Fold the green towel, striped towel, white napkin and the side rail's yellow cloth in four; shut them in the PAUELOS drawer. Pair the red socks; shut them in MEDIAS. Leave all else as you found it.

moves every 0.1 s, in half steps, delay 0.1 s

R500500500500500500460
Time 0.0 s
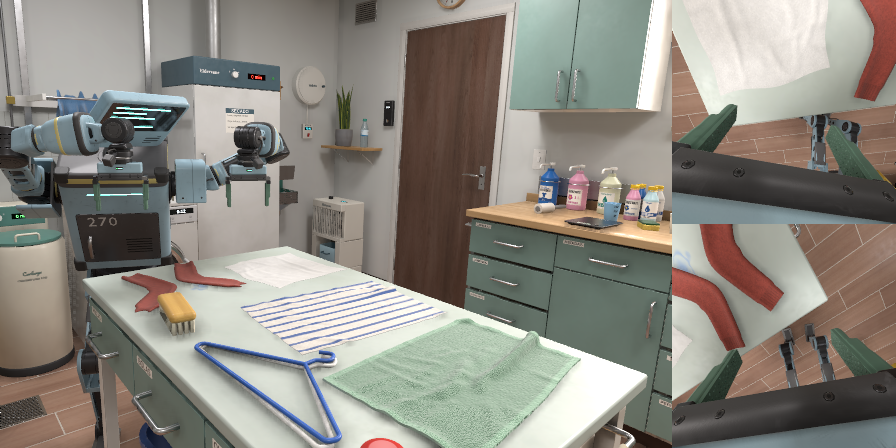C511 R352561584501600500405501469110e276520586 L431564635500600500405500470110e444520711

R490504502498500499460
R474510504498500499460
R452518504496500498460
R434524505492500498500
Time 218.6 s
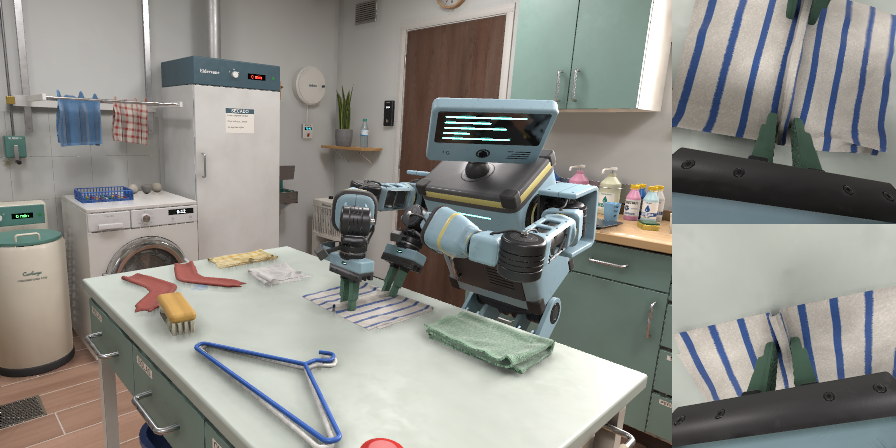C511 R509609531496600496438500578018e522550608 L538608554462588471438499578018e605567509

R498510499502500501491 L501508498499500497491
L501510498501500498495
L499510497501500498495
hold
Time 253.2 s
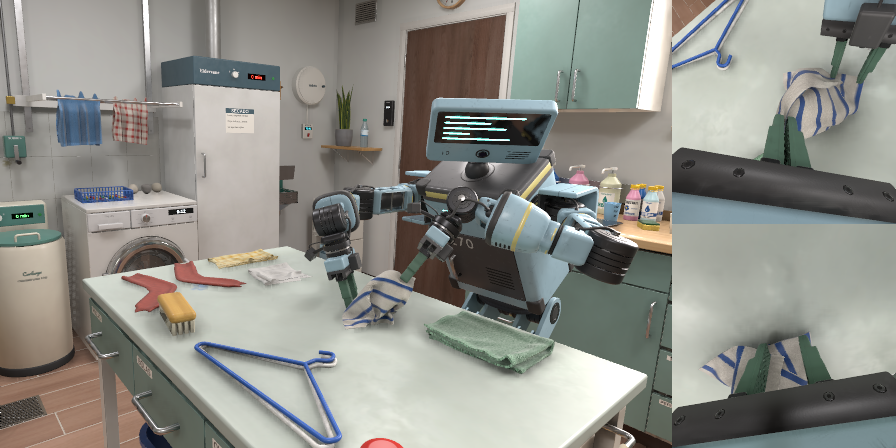C511 R513607533529595491531499595036e519555611 L540583508439577480513535593003e641561490

R500500500
R500504500
R500506500
R500508500
R500508500
R500508500
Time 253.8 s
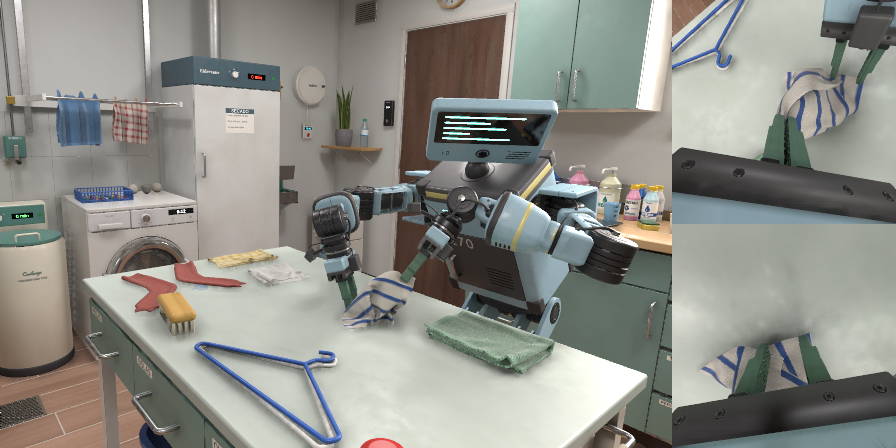C511 R513608533529595491531500595036e519556611 L540583508439577480513535593003e641561490

hold
R500506500
R498508499500500500492
R499508497
R499508497500500500490
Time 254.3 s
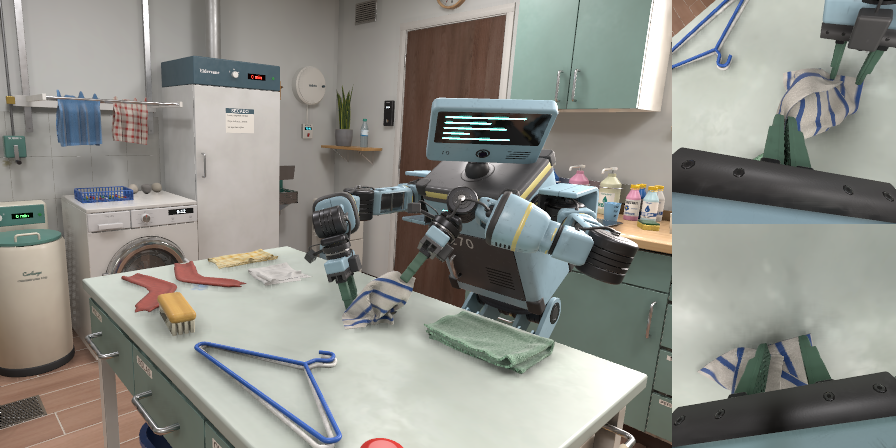C511 R513609533530595490531500595029e519556611 L540583508439577480513535593003e641561490

R498508495
R498508495500500500494
R498506495
R499508493502500501492
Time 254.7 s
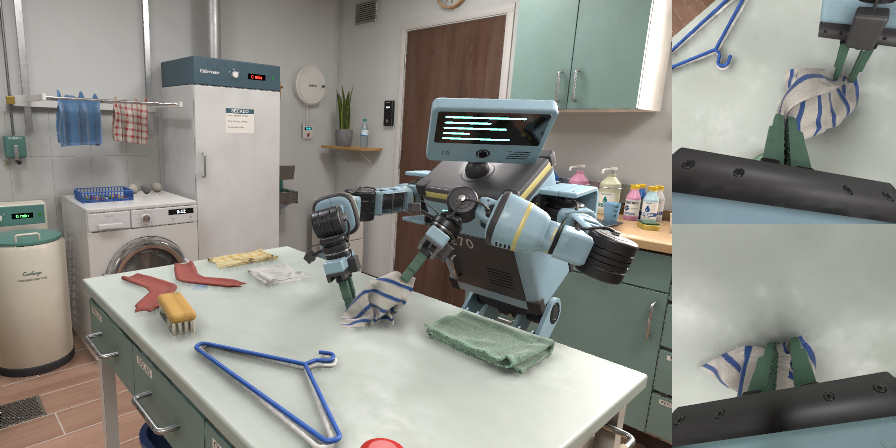C511 R512609532530595490531500595017e520556610 L540583508439577480513535593003e641561490

R497508488502500501492
R499506488500500500495
R499506493
hold
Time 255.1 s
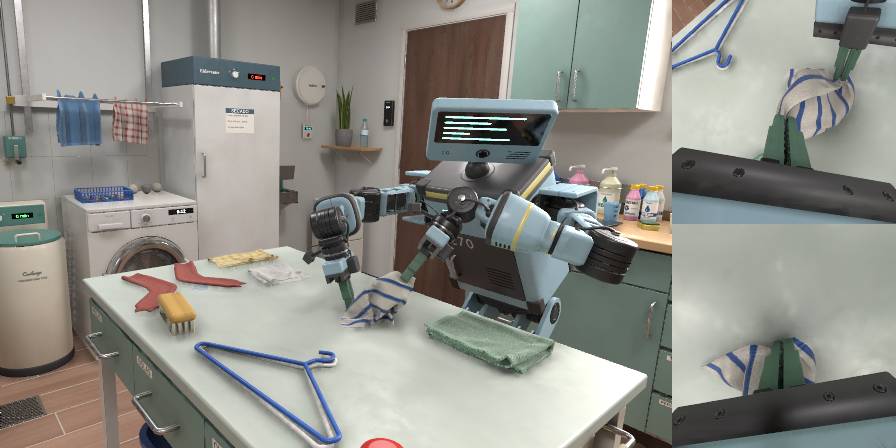C511 R512609530530595491531499595002e524556606 L540583508439577480513535593003e641561490

hold
hold
R501504503499500502500 L497508501
R504500506501500503500 L497516503
